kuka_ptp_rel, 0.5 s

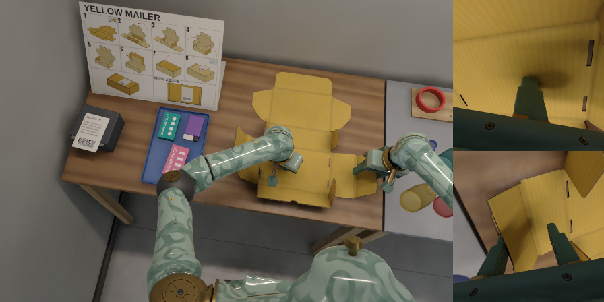R joints 64 40 -68 89 103 -94 72, 510 -191 60, 0 24 -97, 2 97 24, 53. L joints 64 19 -77 80 87 -85 60, 510 42 16, 7 -23 -97, 39 90 -18, 0. Torso joints 320. Base. Camera 87 168 1179, 36 5 -93, 15 -99 1

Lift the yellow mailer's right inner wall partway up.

R: PTP_REL {A1 0.07, A2 0.03, A3 -0.03, A4 0.20, A5 -0.05, A6 -0.05, A7 0.19}
R: GRIP(0.0)
